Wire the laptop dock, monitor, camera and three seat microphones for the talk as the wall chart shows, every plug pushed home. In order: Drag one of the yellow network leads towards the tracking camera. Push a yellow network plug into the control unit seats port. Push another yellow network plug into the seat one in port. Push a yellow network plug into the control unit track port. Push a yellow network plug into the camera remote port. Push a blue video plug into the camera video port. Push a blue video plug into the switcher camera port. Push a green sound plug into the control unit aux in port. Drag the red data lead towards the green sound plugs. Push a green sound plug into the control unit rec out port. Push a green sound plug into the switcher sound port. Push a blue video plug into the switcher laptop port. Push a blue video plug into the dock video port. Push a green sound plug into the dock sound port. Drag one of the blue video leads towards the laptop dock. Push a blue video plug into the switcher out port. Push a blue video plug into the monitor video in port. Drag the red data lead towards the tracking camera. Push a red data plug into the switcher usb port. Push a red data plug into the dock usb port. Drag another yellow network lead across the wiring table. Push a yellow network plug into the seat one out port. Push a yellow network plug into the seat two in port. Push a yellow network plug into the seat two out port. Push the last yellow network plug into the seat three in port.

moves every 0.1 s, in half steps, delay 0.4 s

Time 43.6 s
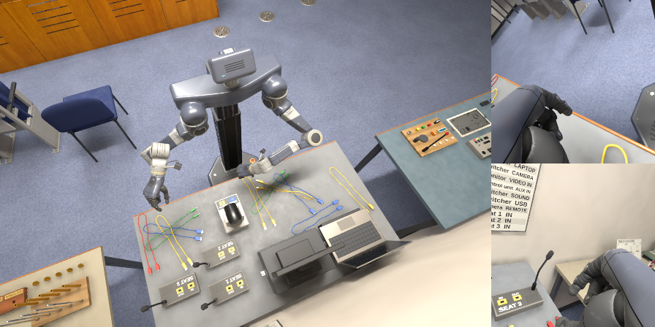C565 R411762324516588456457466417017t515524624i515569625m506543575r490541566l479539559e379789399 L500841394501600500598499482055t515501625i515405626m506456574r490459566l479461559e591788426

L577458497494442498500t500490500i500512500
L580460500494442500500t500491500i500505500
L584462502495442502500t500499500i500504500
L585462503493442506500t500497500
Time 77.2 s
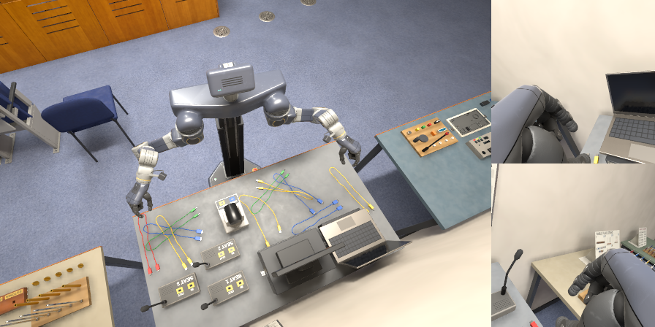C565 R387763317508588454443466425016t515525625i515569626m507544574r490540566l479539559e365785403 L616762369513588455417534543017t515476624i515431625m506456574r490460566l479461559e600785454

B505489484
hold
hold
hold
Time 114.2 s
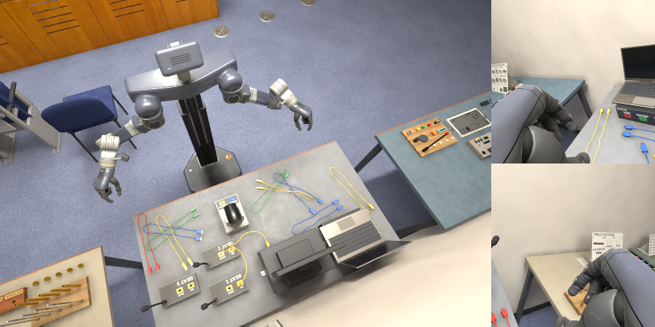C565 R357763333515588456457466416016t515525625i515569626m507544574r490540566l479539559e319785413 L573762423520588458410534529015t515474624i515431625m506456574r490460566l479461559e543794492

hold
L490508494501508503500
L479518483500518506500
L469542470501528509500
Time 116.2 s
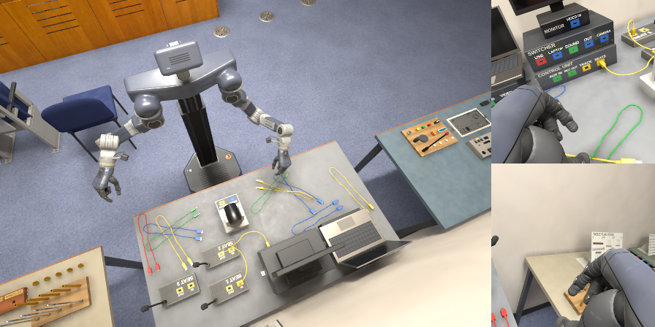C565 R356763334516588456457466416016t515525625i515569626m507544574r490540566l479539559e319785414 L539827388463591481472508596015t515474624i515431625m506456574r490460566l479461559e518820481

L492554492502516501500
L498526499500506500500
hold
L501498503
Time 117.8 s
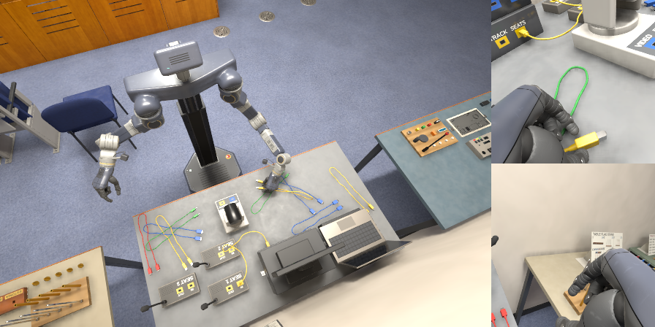C565 R356763334516588456457466416016t515525625i515569626m507544574r490540566l479539559e319785414 L527864381458591503508500600010t515471623i515435625m506457574r490460566l479461559e518819473

Lt500496500i500502500
Lt500495500i500503500
Lt500495500
Lt500496500i500503500
Lt500496500i500503500
Lt499496500i500503500
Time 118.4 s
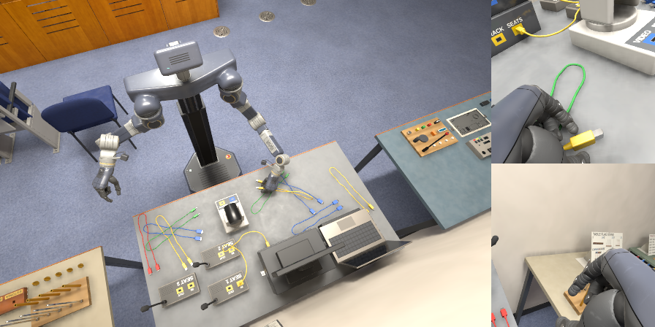C565 R356763334516588456457466416016t515525625i515569626m507544574r490540566l479539559e319785414 L526866380458591503508500600011t515472624i515434625m506457575r490460566l479461559e517820473

Lt499496500i500504500
Lt500496500
L501500503t500499500i500501500
Lt501493498i501506498m500500499r500500499
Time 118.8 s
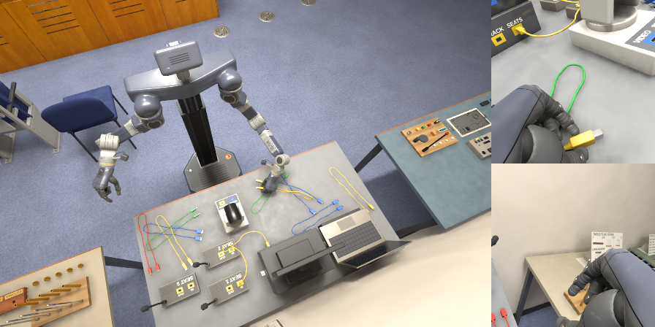C565 R356763334516588456457466416016t515525625i515569626m507544574r490540566l479539559e319785414 L526866380458591503508500600005t515467624i515437625m506457575r490460566l479461559e517820473

Lt501487495i502512496m500500497r500500497l500499498
Lt501482493i503517494l501500497
Lt501489496i502511496m500500497r500500497l501500497
Lt500494498i501506498m500500497r500500497l501500497
Lm500500497r500500497
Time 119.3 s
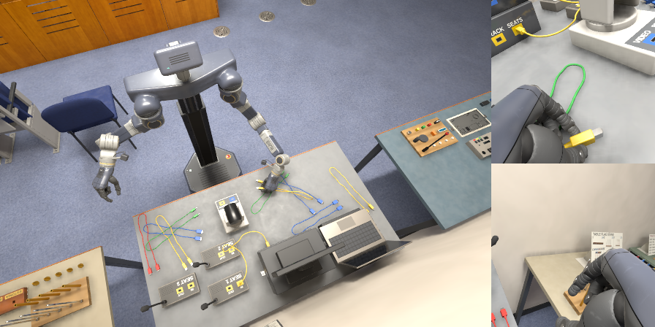C565 R356763334516588456457466416016t515525625i515569626m507544574r490540566l479539559e319785414 L526866381458591503508500600001t515464625i515439625m506457574r490460566l479461559e517820473

Lm500500497r500500497l500500498
Lm500500497r500500497l500500498
L501494503500498500500
L504474502500492500500m500500497r500499498l500499498
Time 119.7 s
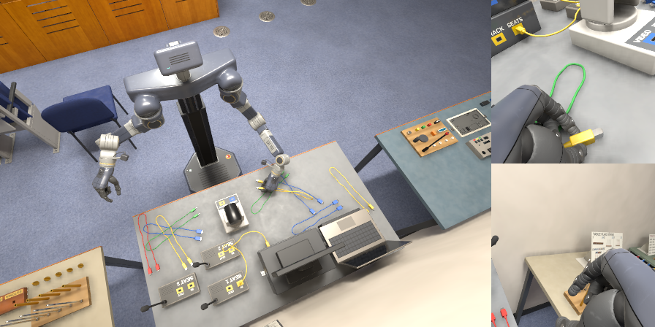C565 R356763334516588456457466416016t515525625i515569626m507544574r490540566l479539559e319785414 L526866381458591503508500600000t515463624i516440625m506456570r490460562l479461555e517820473

L509448499500482500500e501500513
L517430496502466501500i501507498m500500497r499499499l500499499
L525420493504454502500
L527424487512448503500t501493498i501508498m500499498r499499499l500499499
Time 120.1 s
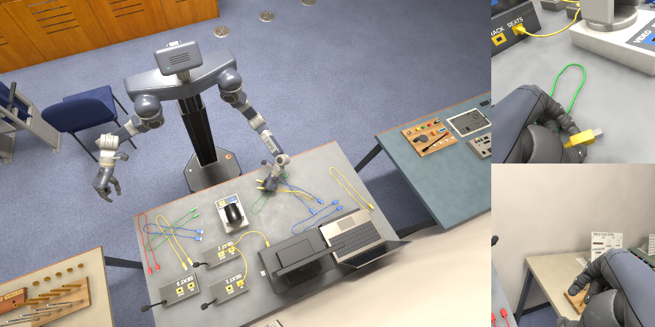C565 R356763334516588456457466416016t515525625i515569626m507544574r490540566l479539559e319785414 L526866381458591503507500600001t515464624i516440625m506456567r491460559l479461553e517820474

L528432484519448506500t501491497i501509497
L526442478522448509500t501489496i501511496r500499499l500499499
L523450475525448513500t501487495i502513495r500499499
L521458474524450516500t501489496i502511496
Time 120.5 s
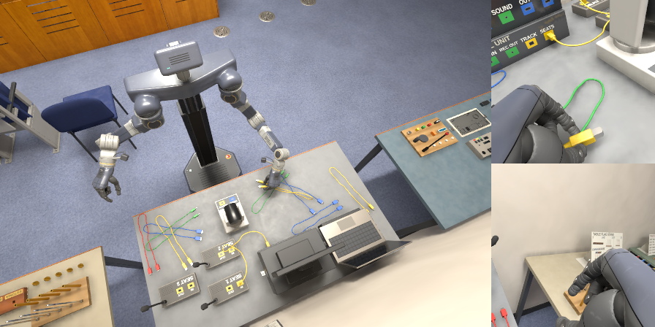C565 R356763334516588456457466416016t515525625i515569626m507544574r490540566l479539559e319785414 L529852379458591494484499599001t515464624i516440625m507456564r490459558l479460552e516821476

L520464473523450518500t501487496i502512496r500499499e541464452
L516472472521450522500t501493498i501507498r500499499e538462451
L514476471521452524500t501494498i501506498
L510484470520452525500
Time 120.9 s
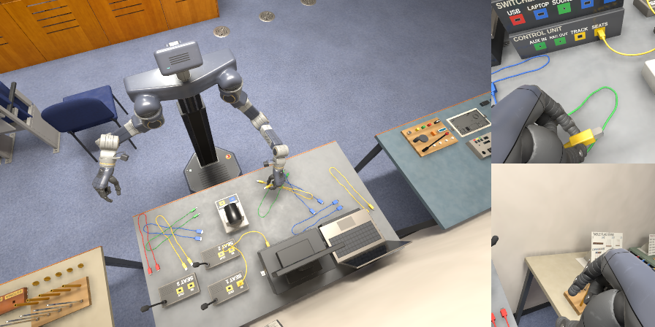C565 R356763334516588456457466416016t515525625i515569626m507544574r490540566l479539559e319785414 L535839374455589492449481584001t515463624i516440625m507455563r490458557l478458551e523816471

L509492469517452527500
L507500468514452529500
L503508467511454531500
L499520465509454532500
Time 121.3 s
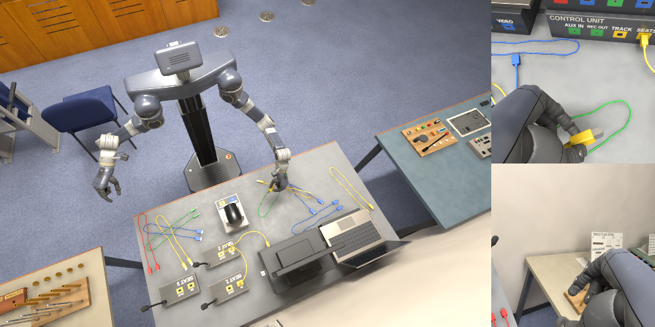C565 R356763334516588456457466416016t515525625i515569626m507544574r490540566l479539559e319785414 L538833368445583488427460556001t515464624i516440625m507455563r490457556l478458551e530809460

L497534464506454533500t502493498i501507498
L492558462503456534500
L488580461500462530500
L487594469501478520500e480506481
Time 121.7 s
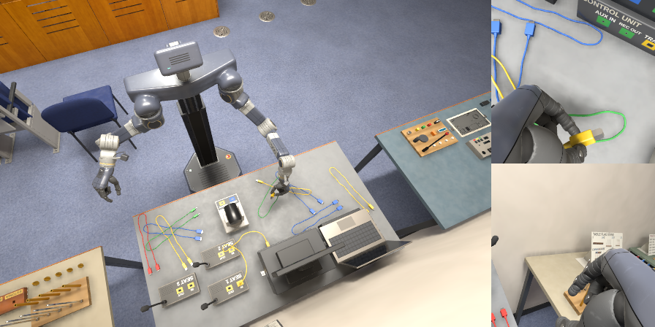C565 R356763334516588456457466416016t515525625i515569626m507544574r490540566l479539559e319785414 L539832359434572476424439523001t515464624i516440625m507455563r490457556l478458551e531804450

L488598478t501491497i501509497
L494580489t502489497i502511497
L497556497498500499500t502487496i502513496
L500528500t502486495i502514495
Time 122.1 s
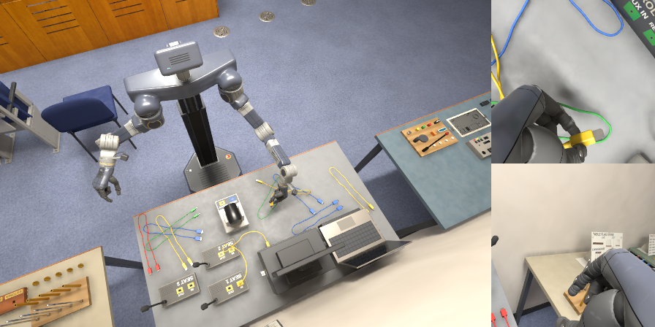C565 R356763334516588456457466416016t515525625i515569626m507544574r490540566l479539559e319785414 L538844350429556456439421498001t515464624i516440625m507455563r490457556l478458551e526805444

Lt502491498i501509497
Lt501494499i500506498
hold
Lt501493498
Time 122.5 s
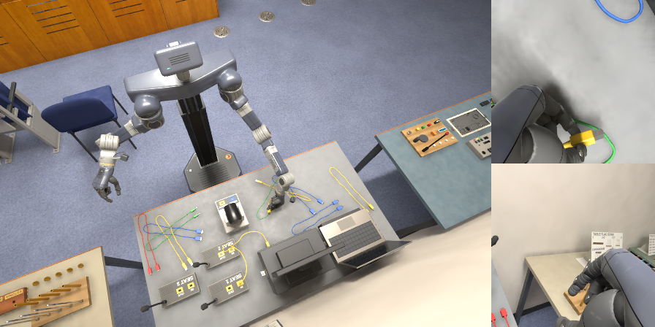C565 R356763334516588456457466416016t515525625i515569626m507544574r490540566l479539559e319785414 L536861346429553454442419496001t515463624i516440625m507455563r490457556l478458551e523806441

Lt501497499i501503499
Lt500500499i500501500
Lt500502500i500499500
Lt500503500i500498500
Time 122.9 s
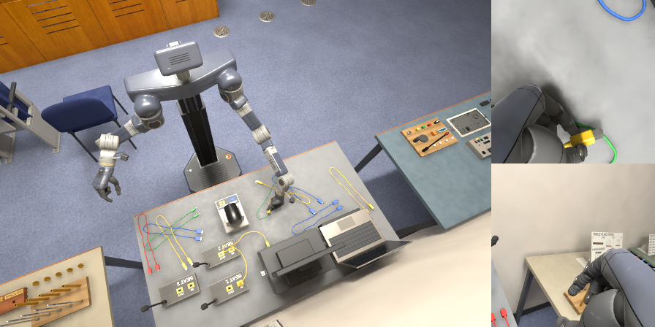C565 R356763334516588456457466416016t515525625i515569626m507544574r490540566l479539559e319785414 L536862346429553454442419496001t515464625i516440625m507455563r490457556l478458551e523806441

Lt500504500i500496500
Lt500509500i500492500m500500502r500501502l500501501
Lm500500504r500503503l501503503
Li500497500m500500506r500502506l501502505
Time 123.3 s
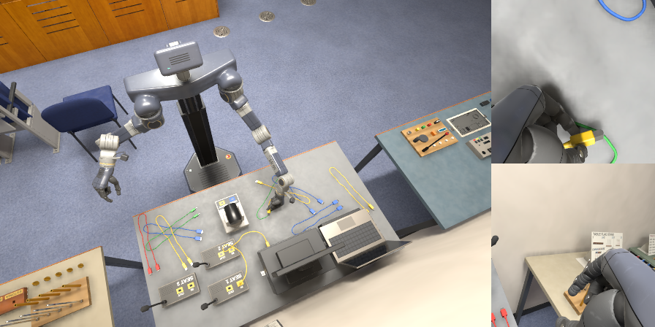C565 R356763334516588456457466416016t515525625i515569626m507544574r490540566l479539559e319785414 L536862346429553454442419496003t515465624i516439625m507455563r490457556l478458551e523806441

Li499499500m500500506r500501504
Lm500501504
Lm500500502r500500502l500499503
Lm500500502r500500502
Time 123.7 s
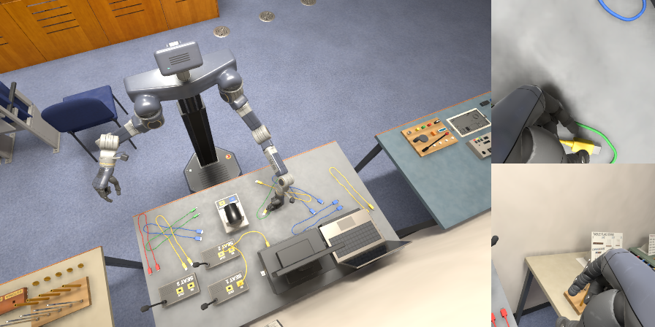C565 R356763334516588456457466416016t515525625i515569626m507544574r490540566l479539559e319785414 L536862346429553454442419496013t515473624i516433625m507455565r490459558l478460552e523806441

L508490508m500500502r500500502l500500503
L521472517r500500502
L530460521m500500502r500500502
L530460521r500500502
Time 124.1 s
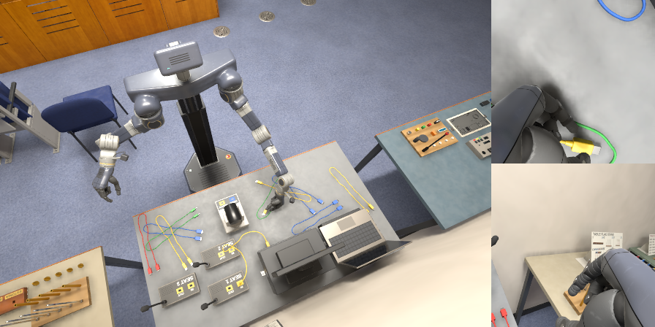C565 R356763334516588456457466416016t515525625i515569626m507544574r490540566l479539559e319785414 L536862346429553454442419497015t515475624i515432625m507456570r490460562l479461556e523806441

L521470517
Lm499500501
L501496503
hold
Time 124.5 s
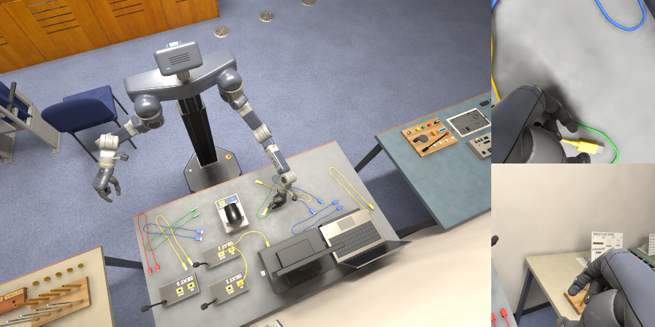C565 R356763334516588456457466416016t515525625i515569626m507544574r490540566l479539559e319785414 L540858349429553454442419496016t515475624i515432625m507456572r490460565l478461559e525806443

hold
L503472508500500494500t500501500i500499500
L508440516502502486500
L517412533504506476500e522494526
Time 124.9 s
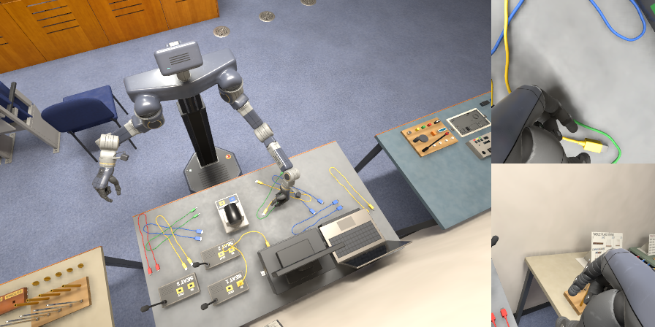C565 R356763334516588456457466416016t515525625i515569626m507544574r490540566l479539559e319785414 L542854350429553454442419496016t515475624i515432625m506456574r490460566l478461559e526805444

L523398549504510465500e529490534
L529394562504512458500
L532396569504512458500
L534400575502512458500
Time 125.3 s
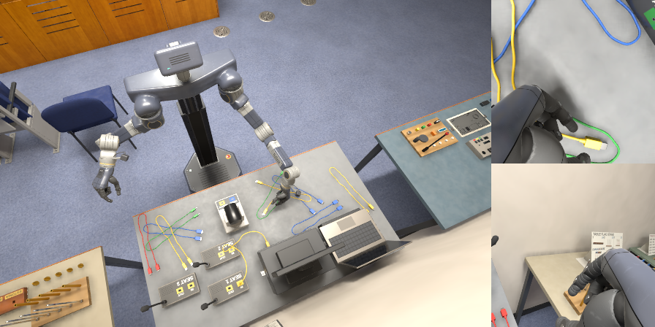C565 R356763334516588456457466416016t515525625i515569626m507544574r490540566l479539559e319785414 L543848352432557454438422496017t515475624i515431625m506456574r490460566l478461559e527806446

L533402577502514458500
L532402580502514458500e531480545
L531404582500514459500e531478550
L530406584499512461500e528480553
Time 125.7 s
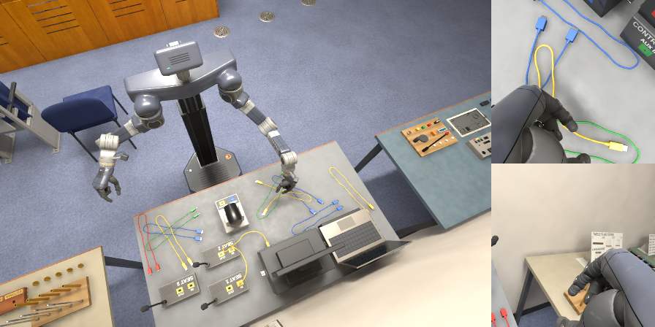C565 R356763334516588456457466416016t515525625i515569626m507544574r490540566l479539559e319785414 L550826364448576461418443500017t515475624i515431625m506456574r490460566l478461559e533804453

L528408585499512461500e524480553
L527410587497514460500e519480558
L527412587496514462500e515482563
L526412589496512462500e511482563
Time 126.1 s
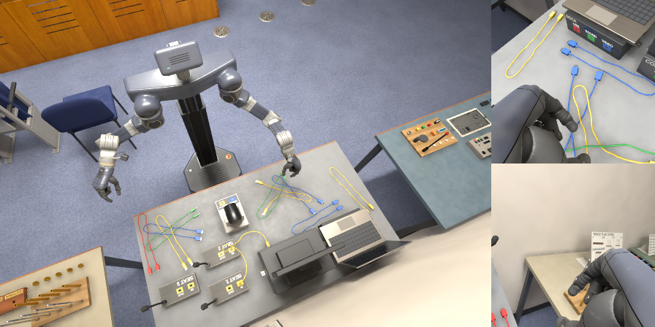C565 R356763334516588456457466416016t515525625i515569626m507544574r490540566l479539559e319785414 L558806381471589465404472508017t515475624i515431625m506456574r490460566l478461559e539801464

L524412590494512463500e503486566
L522416589493514465500e496490568
L520422584494512467500e494494562
L516440565495510476500e494494547
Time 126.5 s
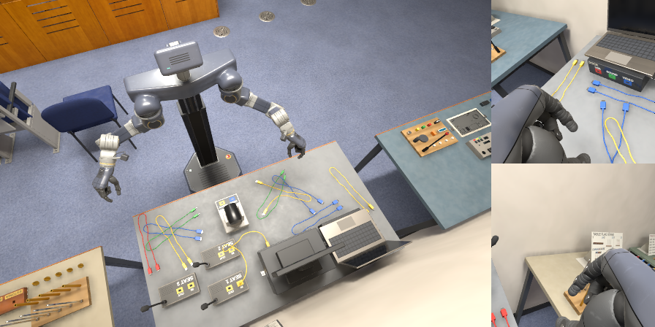C565 R356763334516588456457466416016t515525625i515569626m507544574r490540566l479539559e319785414 L566784402499593464402506518017t515476624i515431625m506456574r490460566l478461559e543796480

L511458546496508488500
L505478524
hold
hold
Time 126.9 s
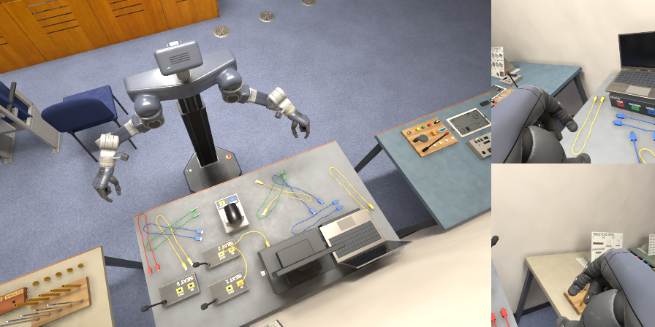C565 R356763334516588456457466416016t515525625i515569626m507544574r490540566l479539559e319785414 L571768418517590460408529525017t515476624i515431625m506456574r490460566l478461559e543794491

L499500502
hold
B501503501
B503509503
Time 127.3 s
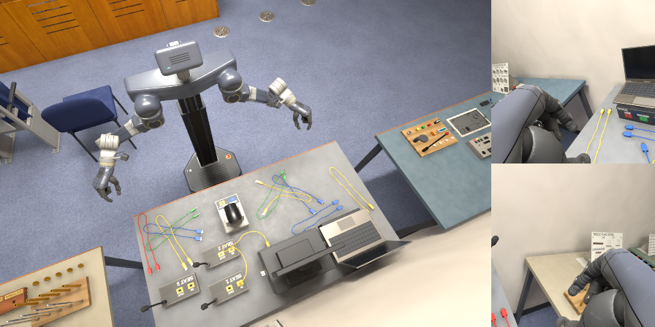C565 R356763334516588456457466416016t515525625i515569626m507544574r490540566l479539559e319785413 L573762424521588458411535528017t515476624i515431625m506456574r490460566l478461559e542793495

B505517505
B507524507
B509530510
B511535512
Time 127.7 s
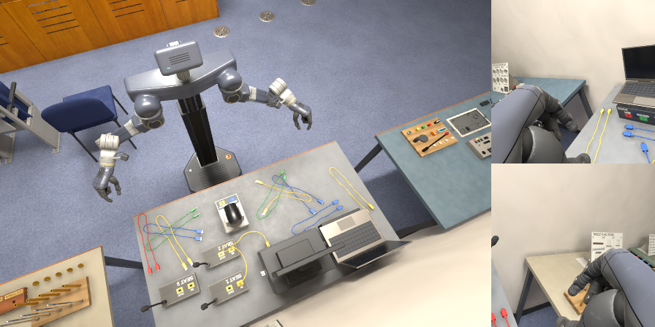C565 R356763334516588456457466416016t515525625i515569626m507544574r490540566l479539559e319785413 L573762424521588458410535528017t515476624i515431625m506456574r490460566l478461559e543793495

B512541513
B514546515
B515551517
B516556518
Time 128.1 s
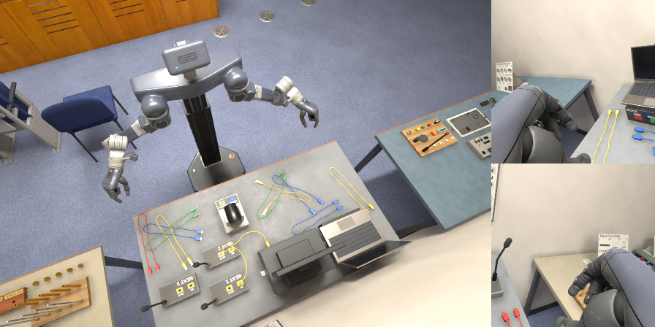C565 R369763333517588456459466416016t515525625i515569626m507544574r490540566l479539559e331785412 L584762428522588458410535526017t515476624i515431625m506456574r490460566l478461559e552793498

B517560519
B519563520
B519565521
B519567522
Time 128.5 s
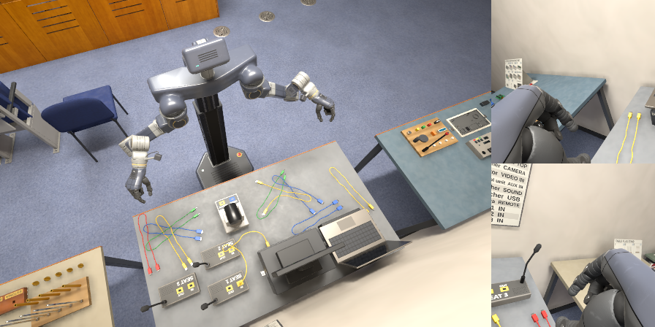C565 R395763333519588457463466414016t515525625i515569626m507544574r490540566l479539559e354785410 L606762437524588459409535522017t515476624i515431625m506456574r490460566l478461559e571793506

B520569522
B521569522
B520569522
B519569523
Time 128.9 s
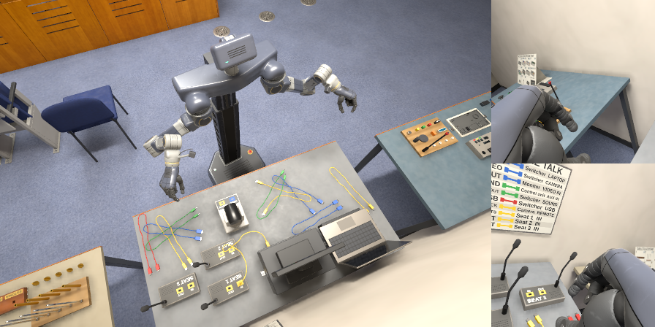C565 R433763335521588458468466412016t515525625i515569626m507544574r490540566l479539559e386785410 L636763452526588461408534516017t515476624i515431625m506456574r490460566l478461559e597793518

B519568522
B519565521
B519562520
B518559520
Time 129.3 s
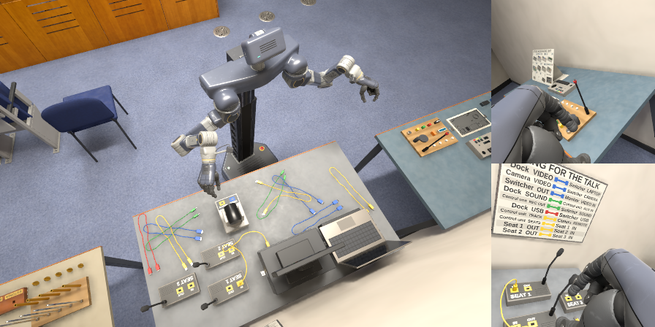C565 R473763340524588460474466410016t515525625i515569626m507544574r490540566l479539559e421785411 L668763470528588462407534510017t515476624i515431625m506456574r490460566l478461559e625793534

B516556518
B515551516
B514546515
B512541514
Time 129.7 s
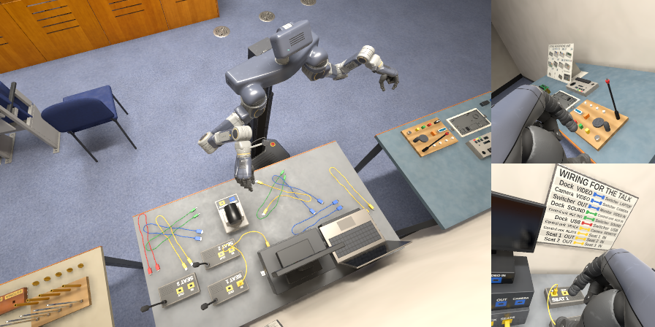C565 R512762347526588461480465408016t515525625i515569626m507544574r490540566l479539559e455785415 L698763490531588464406534504017t515476624i515431625m506456574r490460566l478461559e650793550

B510536512
B509529509
B507522507
B505516505
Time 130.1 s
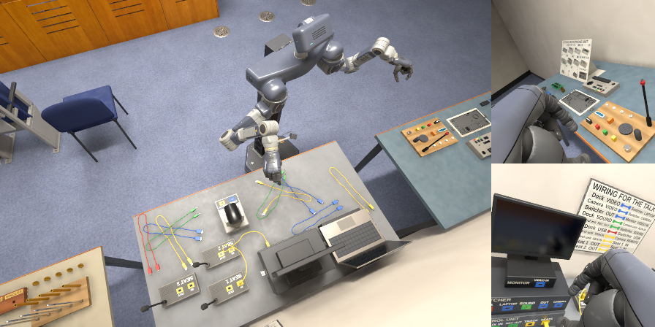C565 R542762355528588462485465407016t515525625i515569626m507544574r490540566l479539559e482785419 L721763507532588466406534499017t515476624i515431625m506456574r490460566l478461559e670793565

B503510503
hold
hold
hold
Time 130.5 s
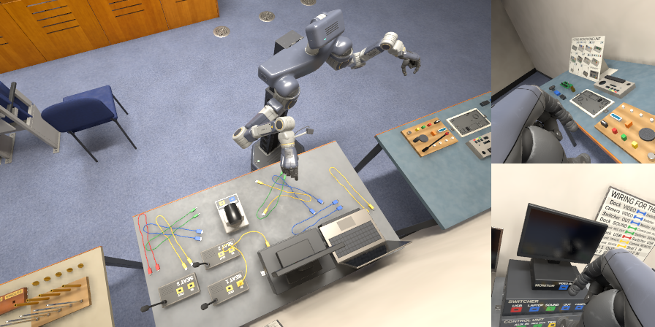C565 R559762360529588463488465407016t515525625i515569626m507544574r490540566l479539559e497785422 L733763517533588467406534496017t515476624i515431625m506456574r490460566l478461559e680793573

hold
hold
hold
R488512495501504499500
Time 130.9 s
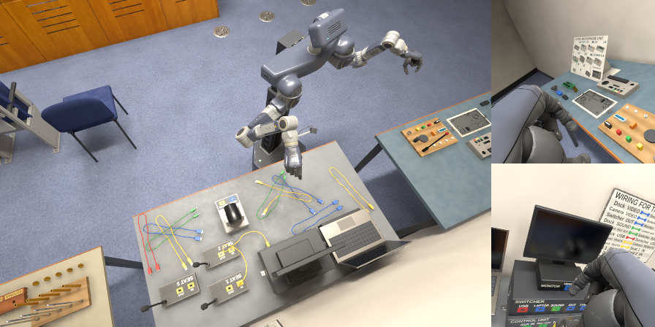C565 R562762361530588463488465407016t515525625i515569626m507544574r490540566l479539559e500785423 L735763519534588467406534496017t515476624i515431625m506456574r490460566l478461559e683793575

R472530486504510498500
R467558483506524497500
R470582486504540496500
R474598490503552494500e524558527
